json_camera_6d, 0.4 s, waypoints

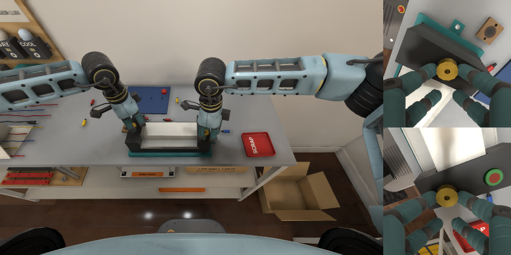R 65 20 531, 10 60 80, 34 -77 54, 20, tips 19 -18 131, 19 18 131, -19 13 129, -19 -13 129. L -192 -16 555, 9 52 85, -49 -72 50, 21, tips 18 19 131, 19 -19 132, -19 -15 130, -19 15 130. Base. Head 0 55. Camera 1359, 0 -57 -82
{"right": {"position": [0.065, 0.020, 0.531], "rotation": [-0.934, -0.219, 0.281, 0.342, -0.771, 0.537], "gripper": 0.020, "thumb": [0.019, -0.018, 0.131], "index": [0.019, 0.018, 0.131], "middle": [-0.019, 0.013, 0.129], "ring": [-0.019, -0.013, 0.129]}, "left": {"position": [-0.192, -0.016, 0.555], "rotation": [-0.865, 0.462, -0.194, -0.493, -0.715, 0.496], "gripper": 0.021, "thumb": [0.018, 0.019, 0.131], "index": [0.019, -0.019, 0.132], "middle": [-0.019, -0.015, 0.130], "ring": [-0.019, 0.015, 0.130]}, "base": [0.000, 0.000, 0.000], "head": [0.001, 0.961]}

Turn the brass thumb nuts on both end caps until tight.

{"right": {"position": [0.050, 0.030, 0.524], "rotation": [-0.119, -0.749, 0.652, 0.993, -0.098, 0.069], "gripper": 0.005, "thumb": [0.019, -0.008, 0.127], "index": [0.019, 0.003, 0.124], "middle": [-0.019, 0.004, 0.125], "ring": [-0.019, -0.004, 0.125]}, "left": {"position": [-0.193, -0.001, 0.544], "rotation": [-0.831, -0.388, 0.398, 0.548, -0.687, 0.477], "gripper": 0.005, "thumb": [0.018, 0.007, 0.126], "index": [0.019, 0.000, 0.124], "middle": [-0.019, -0.002, 0.124], "ring": [-0.019, 0.002, 0.124]}, "base": [0.000, 0.000, 0.001], "head": [0.001, 0.961]}
